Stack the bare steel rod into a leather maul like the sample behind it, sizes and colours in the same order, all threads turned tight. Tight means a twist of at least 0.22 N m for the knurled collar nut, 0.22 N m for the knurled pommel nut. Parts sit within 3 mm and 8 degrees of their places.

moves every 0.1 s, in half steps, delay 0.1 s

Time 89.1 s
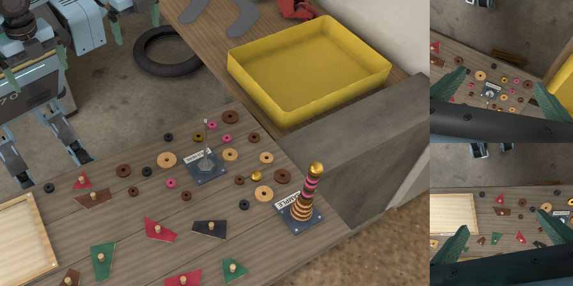C552 R404670426500600500575500567110e344642386 L453677478500600499574500567110e450641554

hold
B501501500
B502505500
B504510500
B506515500
B508520500
B509525500
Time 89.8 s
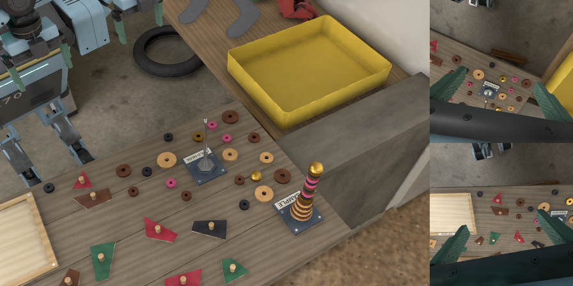C552 R408670428500600500575499567110e350642388 L457676480500600499574500567110e457641556

B511528500
B512531501
B514534501
B514536500
B515537500
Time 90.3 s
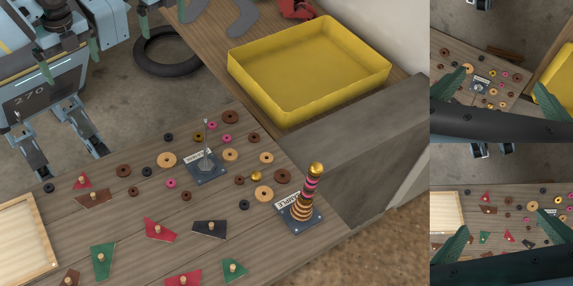C552 R425670435500600500574500567110e368642395 L474676486500600499574500567110e474641563

B515537500
B514536500
B514536500
B514535501
B513532501
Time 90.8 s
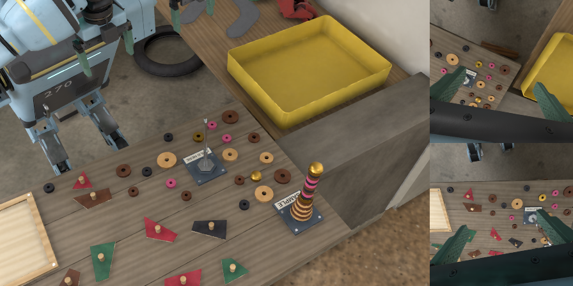C552 R445670442500600500574500567110e388642402 L494676494500600499574500567110e493641570

B511529500
B510525500
B509521500
B507517500
B505513500
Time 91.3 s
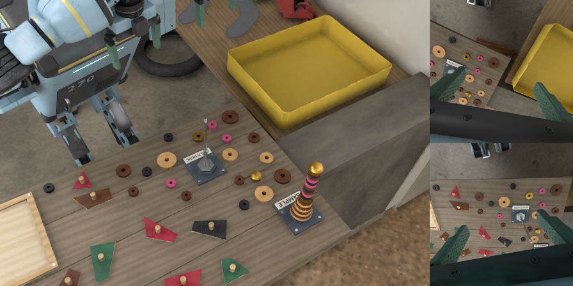C552 R459670448500600500574500567110e401642407 L508677499500600499574501567110e506641575

B503508500
hold
hold
L491514488502492501462
L485532479507484504500
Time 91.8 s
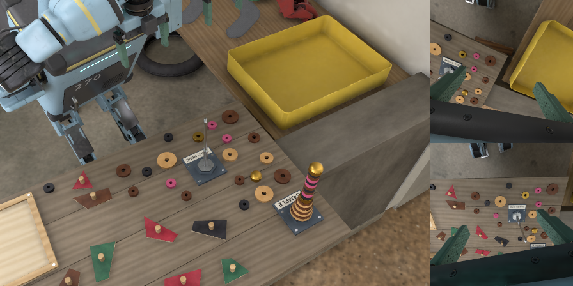C552 R462670448500600500574500567110e403642408 L511677500500600499574501568110e508640575

L477550466510476508500
L470562454511468512500e514486447
L464572445510462516500e536506438
L463576443508460517500e550522434
L463576441508460517500e554534433
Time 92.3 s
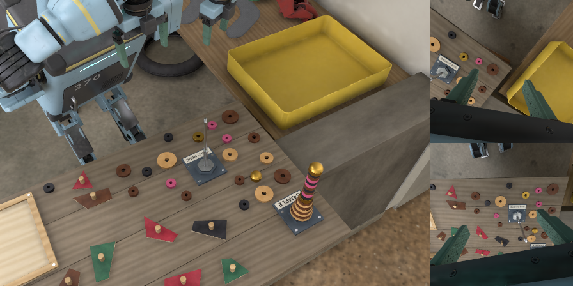C552 R462670448500600500574500567110e403642408 L503693489488599508552500585072e514639560

L460574440507460519500e554542433
L458574438505458519500e554552435
L459572436505458519500e551558440
L459570434503458522500e541556442
L458568432499456523500e537560448
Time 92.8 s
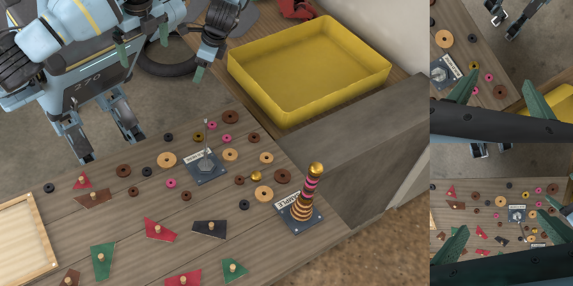C552 R462670448500600500574500567110e403642408 L492712473469595507517499599072e527652543

L458566428497454521500e534562455
L457564426495454522500e526556456
L456560420494452524500e521552460
L455556418492450525500e517554461
L457554418489448523500e511544462
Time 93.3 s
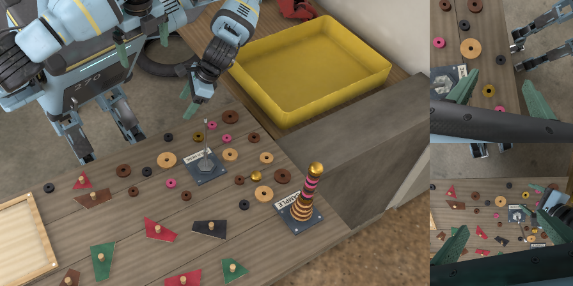C552 R462670448500600500574500567110e403642408 L480730453450586487475499597072e534667530

L460556421487448522500
L466554430486452520500
L476552444486458518500
L487540466488470511500
L496526484493482506500
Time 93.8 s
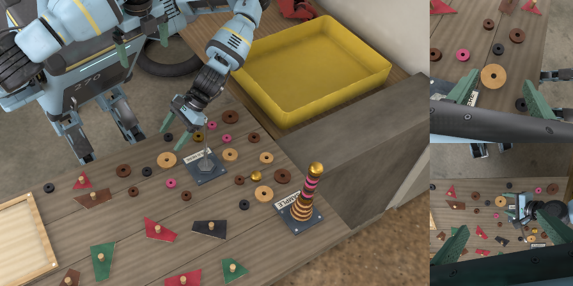C552 R462670448500600500574500567110e403642408 L471744435446573457437499578072e533672521

L501512494497492503500
L501504498
hold
hold
hold
L491520490e505528488
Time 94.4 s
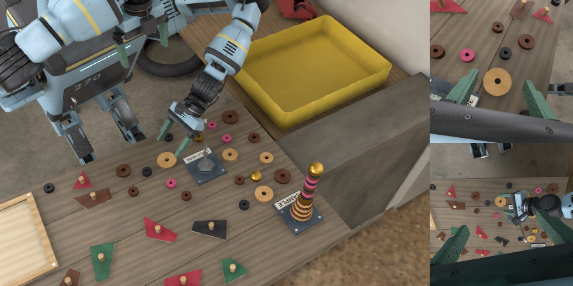C552 R462670448500600500574500567110e403642408 L470746434447571453433499574072e533671520

L483540482500500498500e511566479
L484548483e512574481
L491540490e510558489
L497530495e505538497
L498520500e504522501
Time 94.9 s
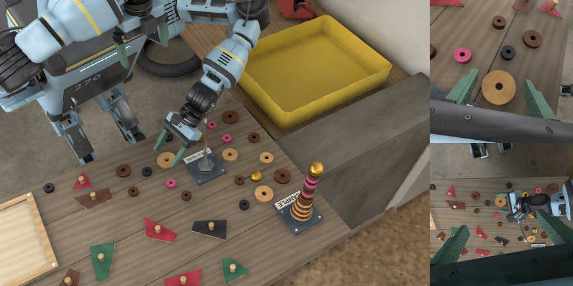C552 R462670448500600500574500567110e403642408 L467756431448571453433500574072e535686516

L500510500
L500506500
L500502500498500500477
hold
hold
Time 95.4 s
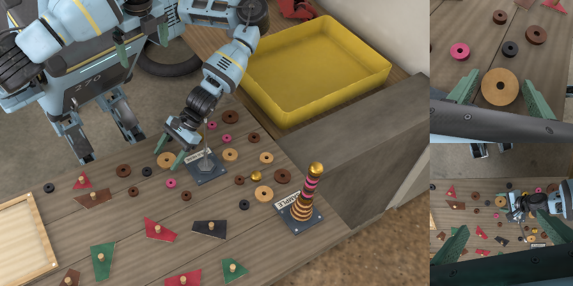C552 R462670448500600500574500567110e403643408 L467758431448571452433500574059e535688516

hold
hold
hold
L500480500
L502458500
L507442504500498500500
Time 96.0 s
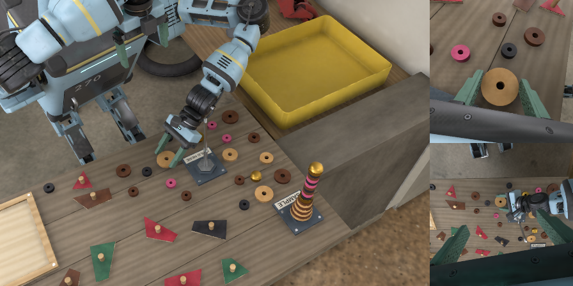C552 R462670448500600500574500567110e403643408 L467754431448571452433500574058e536686517

L517436510
L537428524500496500500
L554420534
L561418539500496500500e510492582
L564418536e507496579
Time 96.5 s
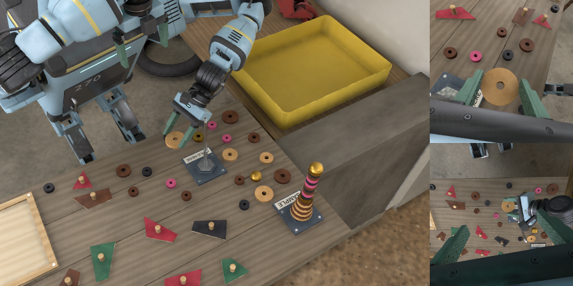C552 R462670449500600500574500567110e403643408 L478734438450571450431501572058e538680534

L568420526502496501500e502492565
L572420517502492501500e498492552
L574418508500490500500
L574418500500490500500
L571420489500490500500
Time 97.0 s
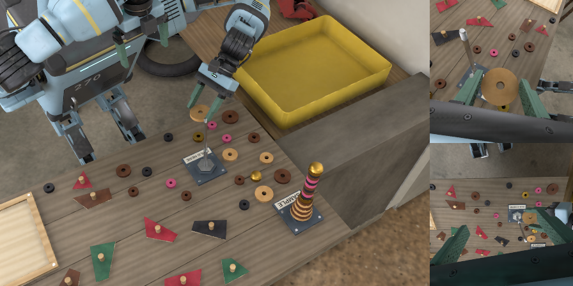C552 R462670449500600500574500567110e403642408 L497712442452571448426500567058e538677547

L563428480500488500500
L542446477500490498500
L519468479500494498500
L501484479500496500500
L495494481
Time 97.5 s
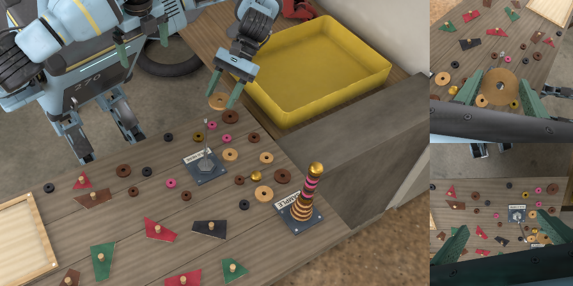C552 R462670449500600500574500567110e403642408 L507699437457571444421500562058e536671544

L495498489
hold
L500500500
hold
L497500495
L476502469e498496467
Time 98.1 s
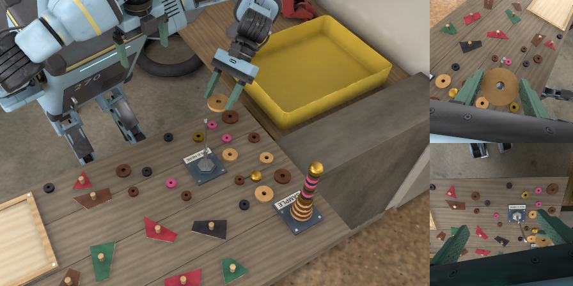C552 R462670449500600500574500567110e403642408 L506699435457571444421500561058e536671542

L455504443e493488440
L455504443e492488444
L470502460
L485508483
L495518497498500500500
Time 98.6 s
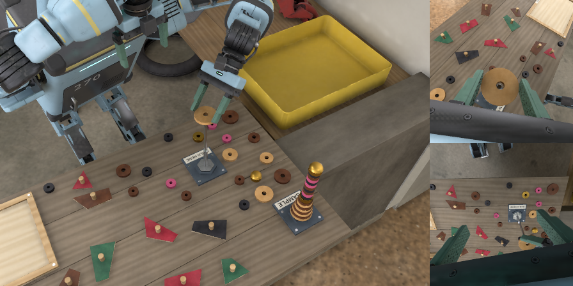C552 R462670448500600500574500567110e403642408 L497700424457571444421500562058e534669531

L500532502495500503500
L502546501491500506500
L500562502486500512500
L501572504481500515500
L501578506477500516500
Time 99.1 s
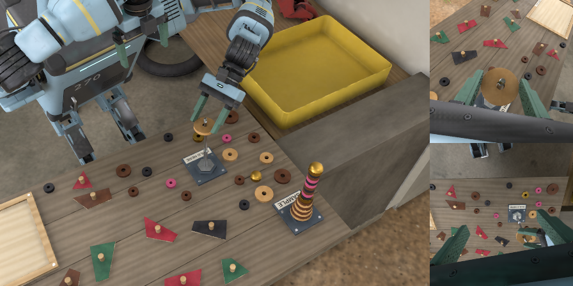C552 R462670448500600500574500567110e403642408 L497714424452561438421500561058e538679535

L503576505476500518500
L503566503481500515500
L503552503488500509500
L501536504493500504500
L499526502
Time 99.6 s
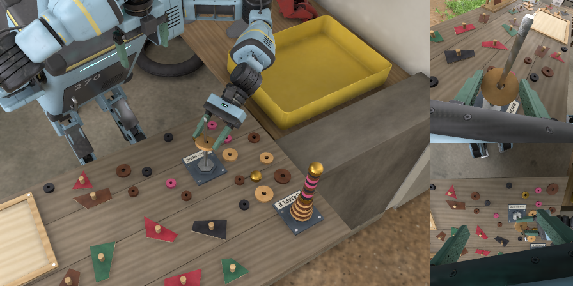C552 R462670448500600500574500567110e403642408 L498730425446546429421501561058e540696540

L498518500
L500516500502502500500
L500514500509502494500
L500510500518500487500
L500508498521500485500
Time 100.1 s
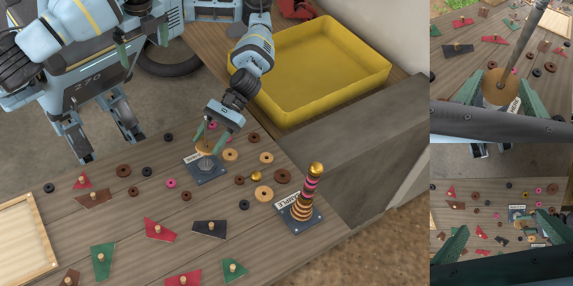C552 R462670449500600500574500567110e403642408 L498734425447552433421500562058e540693538

L501510498519498485500
L502514500512498491500
L500516502505500497500
hold
hold
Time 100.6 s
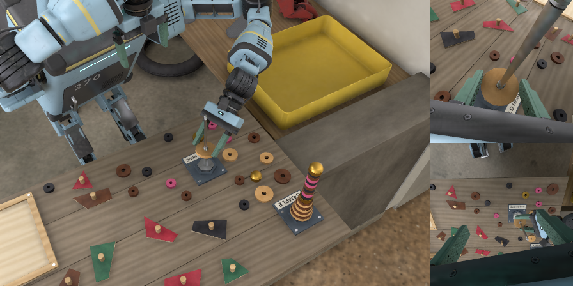C552 R462670448500600500574500567110e403642408 L498737425452562438421500561058e539688534

L500500500
hold
L500502500501500498500
L497514497510500491500
L494526493519500485500
L496542493516500488500
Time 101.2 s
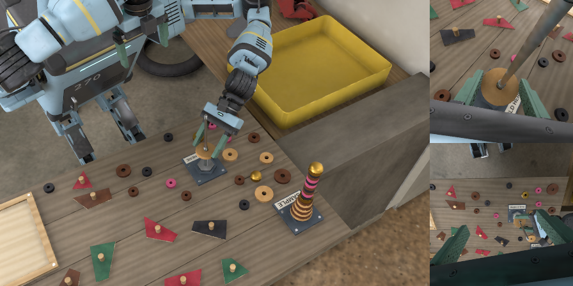C552 R462670449500600500574500567110e403642408 L497739424454567441421500561058e538684529

L498552499
L499554502
L500544500
L498534500
L498522500
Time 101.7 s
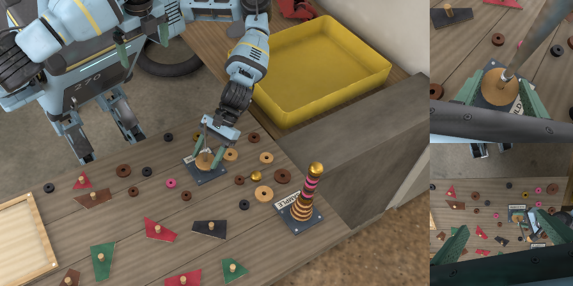C552 R462670449500600500574500567110e403642408 L497752424457571444421501561058e538687526

L498512500
hold
hold
hold
L498506500500500500514
hold
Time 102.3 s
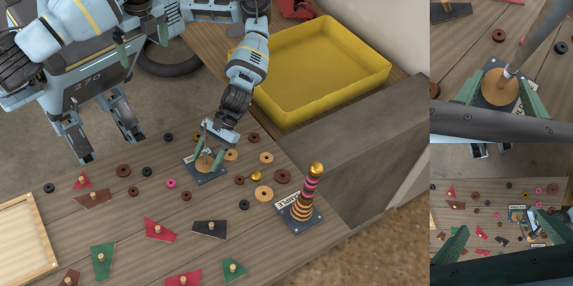C552 R462670449500600500574500567110e403642408 L497753424457571444421501561058e538688526

hold
hold
L506494507
L515486521
L526474539500506500500
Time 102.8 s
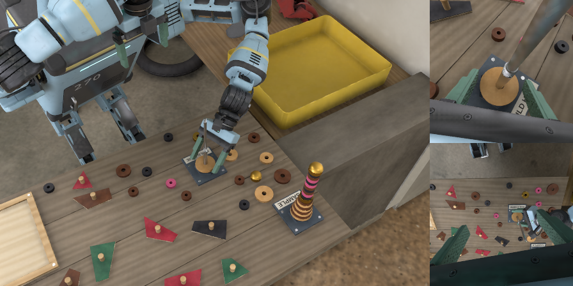C552 R462670448500600500574500567110e403642408 L498753425457571444421501561072e538688528

L534466555500512502500
L538460571500520502497
L535456582500530500500
L530456587502536500500
L531460591502538501500
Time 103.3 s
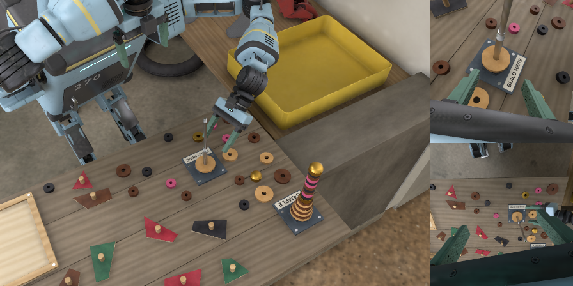C552 R462670449500600500574500567110e403642408 L507743442448571452433501574069e540689546

L531470593500534502500
L534484595500528502500
L533498593500524500500e488512561
L535512592502518500500e488518559
L530526579502514501500e488518550
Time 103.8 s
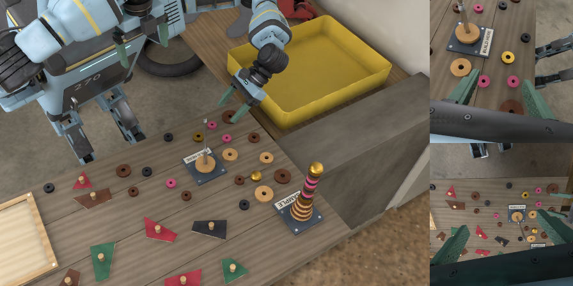C552 R462670448500600500574500567110e403642408 L516738467437571467455501589069e537691563

L521532559502510501500e490516535
L513534538500508500500e495510520
L507532519500506500500e499506504
L504520507500504500500e502500493
L500508502
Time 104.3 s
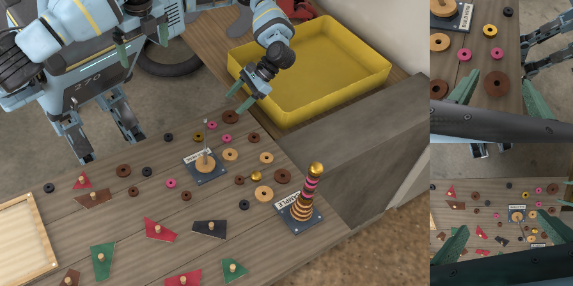C552 R462670448500600500574500567110e403642408 L521746479434570473462500592069e536694567

L500502500
hold
hold
L490518492
L482536486
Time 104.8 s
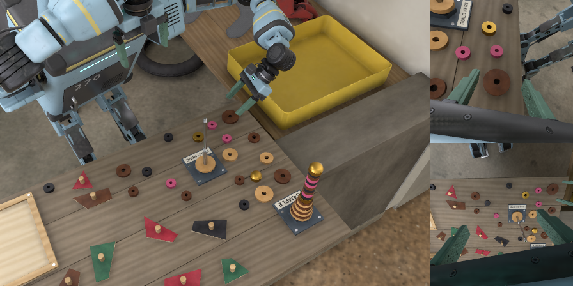C552 R462670449500600500574500567110e403642408 L520748478435571473462501593069e536694567

L483544490e506500482
L490538494
L495528497
L498520499502500500500
L500512500
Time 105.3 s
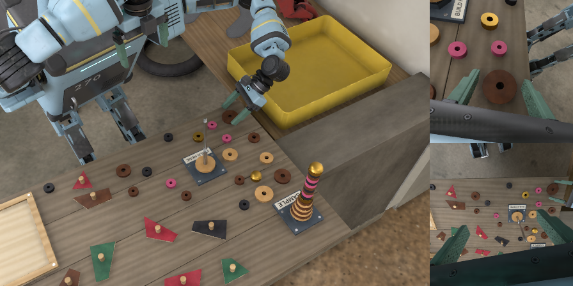C552 R462670449500600500574500567110e403642408 L517757477435571473462500593069e537695564

L500506500
hold
hold
L500500500500500500477
hold
hold
